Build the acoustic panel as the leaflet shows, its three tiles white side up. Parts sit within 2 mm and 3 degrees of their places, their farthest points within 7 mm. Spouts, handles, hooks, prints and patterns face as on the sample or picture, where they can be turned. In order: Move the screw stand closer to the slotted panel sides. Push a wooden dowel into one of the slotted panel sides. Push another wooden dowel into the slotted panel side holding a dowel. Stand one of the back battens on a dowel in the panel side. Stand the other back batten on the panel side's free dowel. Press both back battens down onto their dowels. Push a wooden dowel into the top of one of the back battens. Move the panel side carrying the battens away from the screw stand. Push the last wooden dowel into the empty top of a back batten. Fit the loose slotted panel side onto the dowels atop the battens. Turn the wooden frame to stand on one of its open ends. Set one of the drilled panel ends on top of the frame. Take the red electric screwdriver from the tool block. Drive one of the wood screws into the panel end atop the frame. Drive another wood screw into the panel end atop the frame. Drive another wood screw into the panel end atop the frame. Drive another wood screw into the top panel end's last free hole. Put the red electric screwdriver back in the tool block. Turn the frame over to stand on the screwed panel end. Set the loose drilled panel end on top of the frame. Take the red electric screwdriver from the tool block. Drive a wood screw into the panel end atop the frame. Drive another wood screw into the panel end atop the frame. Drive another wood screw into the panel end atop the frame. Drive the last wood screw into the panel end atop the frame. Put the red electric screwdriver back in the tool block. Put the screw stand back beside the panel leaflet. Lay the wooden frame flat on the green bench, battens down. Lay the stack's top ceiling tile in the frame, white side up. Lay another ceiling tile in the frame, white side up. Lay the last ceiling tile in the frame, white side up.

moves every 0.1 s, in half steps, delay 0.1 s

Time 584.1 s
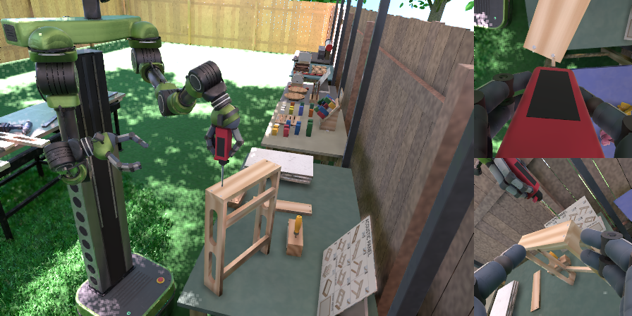C528 R429620473598520494483560422055t500464645i512535646m488535646e346670528 L495609477502600501593498464035t500525643i512473646m488474646e442601547

L500514641503470477500
L504532649505468478500
L502540652505468478500
L502546652504468480500
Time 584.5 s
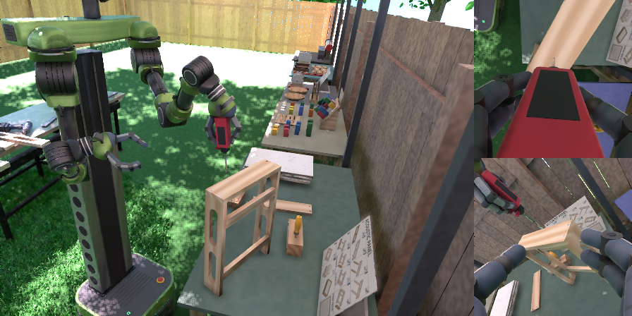C528 R429620473598520495483560422055t500464645i512535646m488535646e346670528 L496612495512599502597488477035t500525643i512473646m488474646e440619554

L500552652503470482500
L503556650504470484500
L505560649503472486500
L507562646503472488500
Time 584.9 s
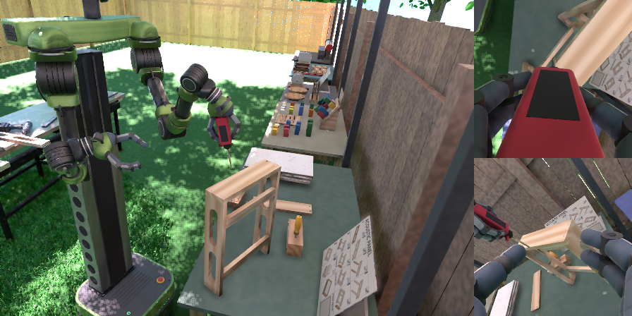C528 R429620473598520495483560422055t500464645i512535646m488535646e346670528 L497619517521598506597479492035t500525643i512473646m488474646e437635565

L508566644502474490500
L508568644502476490500
L509570642501476492500
L509570642500478494500
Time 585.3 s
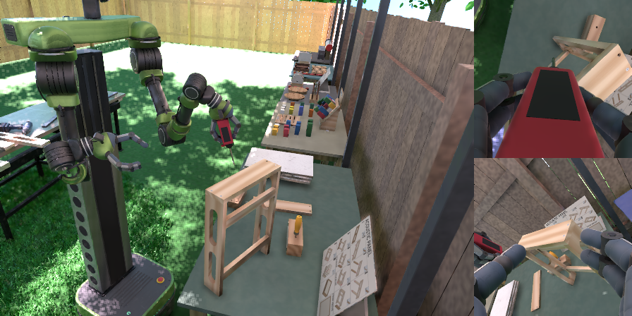C528 R429620473598520495483560422055t500464645i512535646m488535646e346670528 L498629538526596509596474505035t500525643i512473646m488474646e434648579

L509572640500478496500
L510574638500480496500
L512578635499480497500
L512580633498482499500
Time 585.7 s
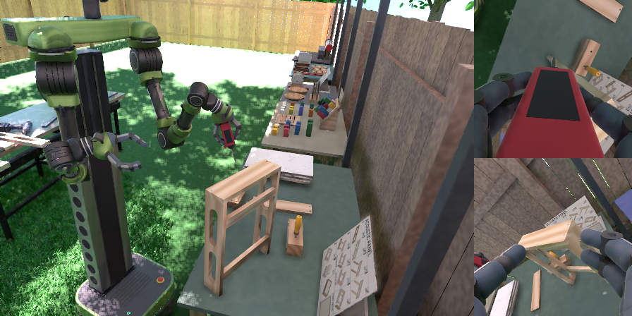C528 R429620473598520495483560422055t500464645i512535646m488535646e346670528 L500642562527595512594471517035t500525643i512473646m488474646e429658594

L511582630497482501500
L511582630497484501500
L512584628497484503500
L513586626496486505500
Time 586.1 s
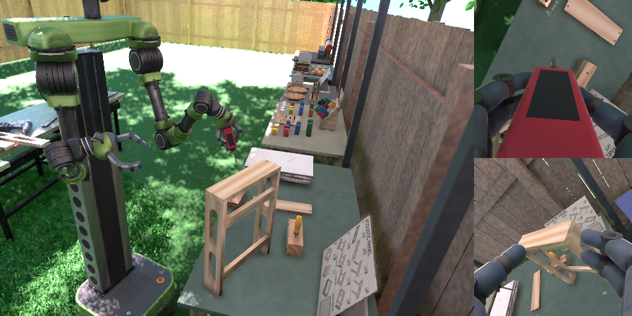C528 R429620473598520495483560422055t500464645i512535646m488535646e346670528 L503655581525596513593472525035t500525643i512473646m488474646e422665608

L514590625496488505500
L514592623495488507500
L516596619494490508500
L517598617494490510500
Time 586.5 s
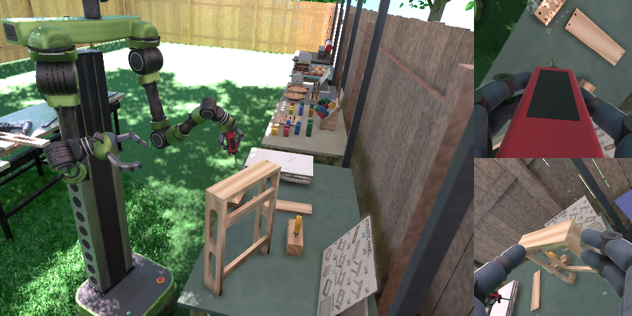C528 R429620474598520495483560422055t500464645i512535646m488535646e346670528 L505669599521597512592476532035t500525643i512474646m488474646e413668619

L516602615493492512500
L517604611490494513500
L517606606490496513500
L518610603489496515500
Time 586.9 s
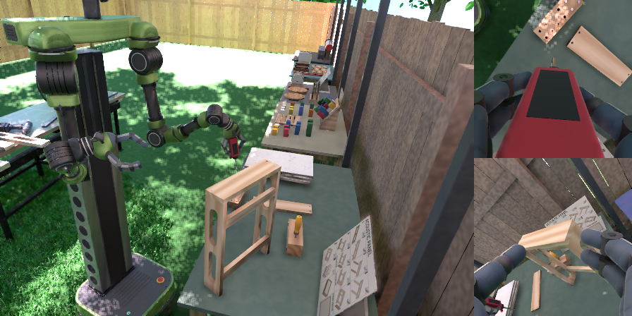C528 R429620474598520495483560422055t500464645i512535646m488535646e346670528 L508683614515599509592483536035t500525643i512474646m488474646e408669624

L518616598491498516500
L519622590491498518500
L518624583491500516500m500535485
L515624569491500516500
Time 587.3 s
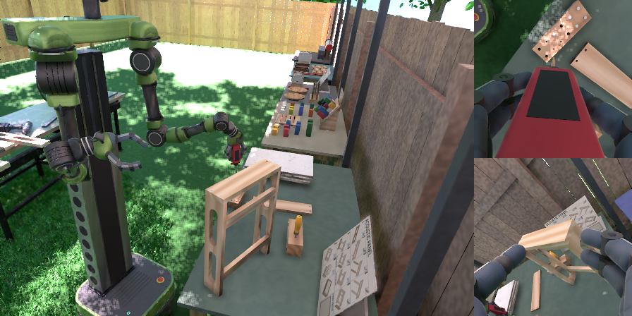C528 R429620474598520495483560422055t500464645i512535646m488535646e346670528 L511701628506600503593493537035t500525643i512474646m488474646e408669626

L511620552493502512500
L506602533494502508500
L501578518
L499548508
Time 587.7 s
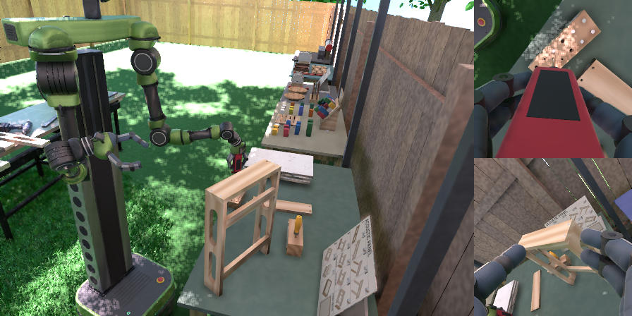C528 R429620474598520494483560422055t500464645i512535646m488535646e346670528 L513719636499600499593501537035t500525643i512474646m488474646e411669627

hold
hold
hold
hold
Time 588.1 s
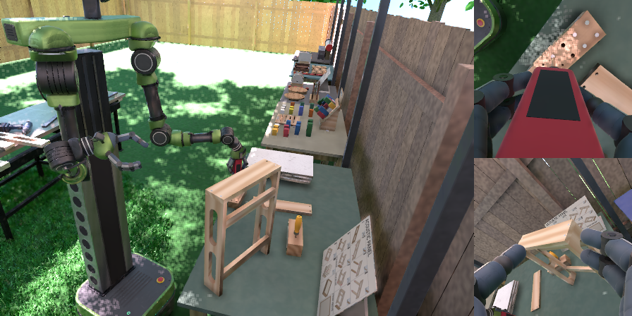C528 R429620474598520494483560422055t500464645i512535646m488535646e346670528 L513724637499600499593502537035t500525643i512474646m488474646e410669627

hold
hold
L498496499
L497496497
L498496495
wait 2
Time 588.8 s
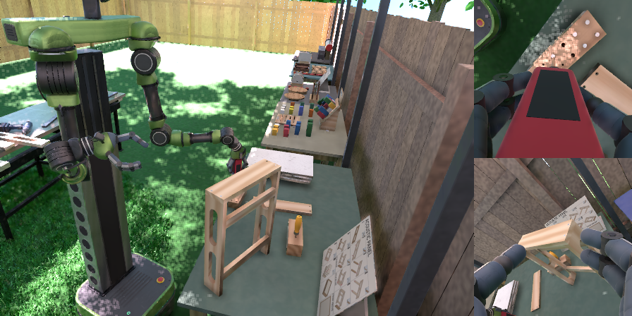C528 R429620474598520494483560422055t500464645i512535646m488535646e346670528 L513724636499600499593501537035t500525643i512474646m488474646e410669627

hold
hold
L496508500
L496518500
L496524500
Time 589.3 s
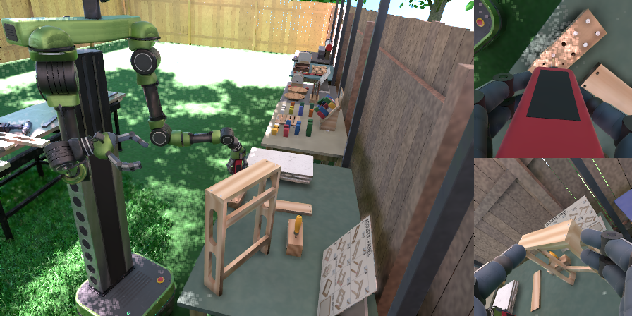C528 R429620474598520494483560422055t500464645i512535646m488535646e346670528 L513725636499600499593502537035t500525643i512474646m488474646e410669627

L497524501
L497518501
L497514501
L497510501
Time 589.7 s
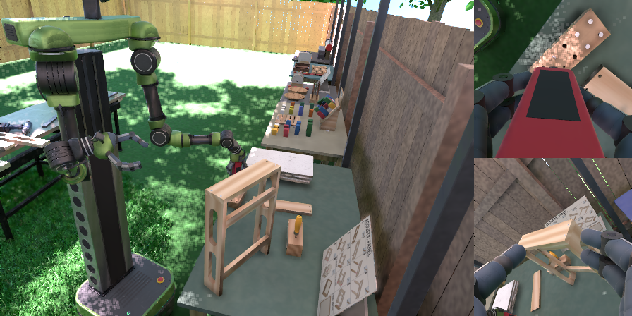C528 R429620474598520494483560422055t500464645i512535646m488535646e346670528 L513728636499600499593501537035t500525643i512474646m488474646e410669627

hold
hold
hold
L498502499
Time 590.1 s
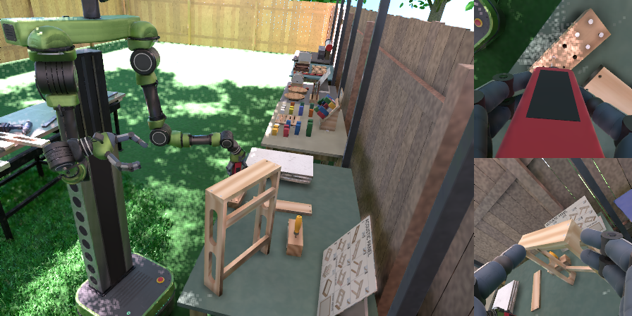C528 R429620473598520494483560422055t500464645i512535646m488535646e346670528 L513729636499600499593501537035t500525643i512473646m488474646e411669627

L496500500
hold
hold
hold
